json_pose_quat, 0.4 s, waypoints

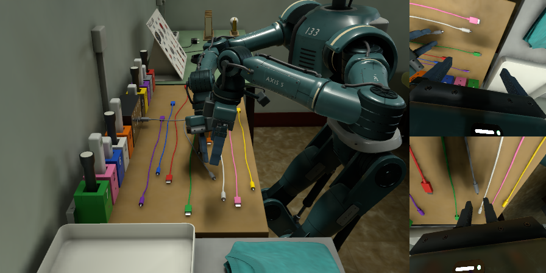R 417 168 68, -8 33 -94, -97 -25 -1, 26. L 428 328 180, 21 -3 -98, 14 99 0, 110. Base. Camera 541 1215 638, -9 -90 -43, -99 11 -2
{"right": {"position": [0.417, 0.168, 0.068], "rotation": [0.110, -0.778, 0.604, 0.135], "gripper": 0.026}, "left": {"position": [0.428, 0.328, 0.180], "rotation": [0.106, 0.072, 0.992, -0.007], "gripper": 0.110}, "base": [0.000, 0.000, 0.000]}

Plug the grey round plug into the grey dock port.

{"right": {"position": [0.419, 0.166, 0.047], "rotation": [0.112, -0.772, 0.611, 0.135], "gripper": 0.020}}
